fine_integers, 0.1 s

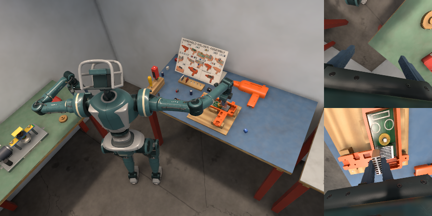R 189 -734 138, 0 1 -100, 87 -49 0, 17. L 299 386 154, 1 0 -100, 1 100 0, 110. Base. Camera -830 -514 1471, 59 14 -80, 7 -99 -12
18928,-73360,13767,-27047,-15867,-99,1704,29929,38641,15408,144,31320,-22,11000,0,0,0

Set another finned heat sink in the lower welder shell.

18926,-74539,10767,-27315,-15706,40,45,29927,38643,15407,141,31322,-17,11000,2,-4,0
